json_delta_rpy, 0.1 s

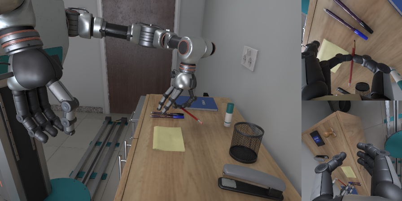R 493 -277 201, 30 0 -95, -95 0 -30, 26, tips 0 -23 145, 23 21 147, 0 21 147, -23 21 147. L 630 187 68, -7 -6 -100, 70 71 -9, 0, tips 0 12 129, 23 -83 143, 0 -6 131, -23 -92 138. Base. Camera 772 -526 397, -33 86 -38, 93 36 2

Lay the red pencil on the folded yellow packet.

{"left": {"position": {"x": -0.9, "y": -11.1, "z": -0.8}, "rotation": {"roll": 0.0, "pitch": 0.0, "yaw": -3.8}}}
